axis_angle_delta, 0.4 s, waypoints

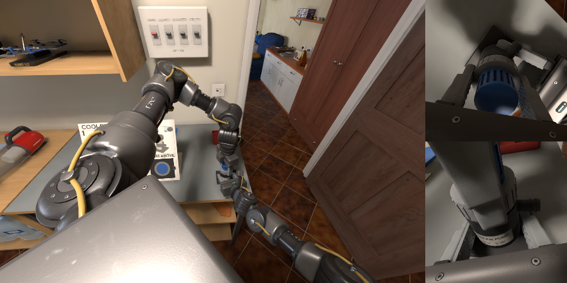R 475 342 23, 41 83 -37, 89 -45 0, 57. L 475 344 75, 0 0 -100, -29 -96 0, 57. Base. Head 46 42. Camera 108 60 664, 52 53 -67, 71 -70 0

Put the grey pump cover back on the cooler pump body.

right position: 0.0 0.0 0.0; rotation: -0.55 0.74 0.39 0.2; gripper: 4.7
left position: 0.1 0.0 -0.2; rotation: 0.00 0.00 -1.00 52.1; gripper: 4.7
base: 0.0 0.0 0.0
head: -0.1 0.0
